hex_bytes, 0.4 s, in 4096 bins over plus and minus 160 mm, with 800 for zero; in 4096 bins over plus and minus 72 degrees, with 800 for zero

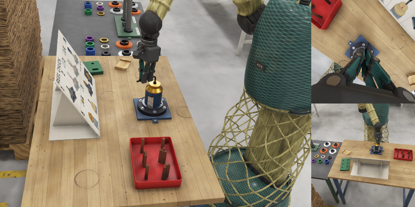R 31 725 1178, 1 100 -4, -57 4 82, 5. Camera 906, 6 58 81, 100 -10 0

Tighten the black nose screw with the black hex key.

7B78D27FC802810A4FFFF
